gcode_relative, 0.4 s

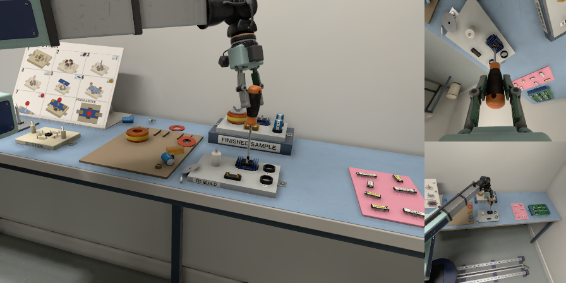R 637 460 197, 28 -23 -93, 62 78 -1, 32. Base. Camera 734 -294 388, -23 90 -38, 96 27 6

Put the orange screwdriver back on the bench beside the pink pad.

G91 G1 X3.0 Y3.1 Z-0.6 A0.2 B-0.1 C-25.0 S22.5
